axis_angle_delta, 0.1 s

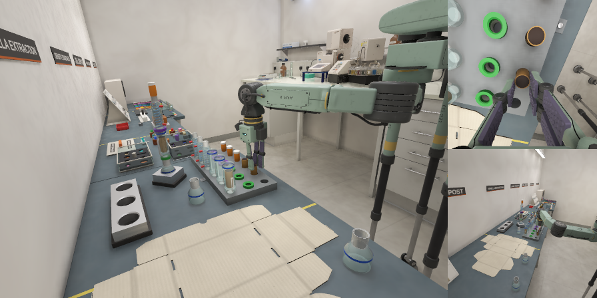R 758 -4 848, 0 0 -100, -86 -51 0, 23. Base. Camera 937 729 1200, -9 -93 -36, -99 13 -8

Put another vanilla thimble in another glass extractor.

position: 0.0 0.0 2.2; gripper: 2.1
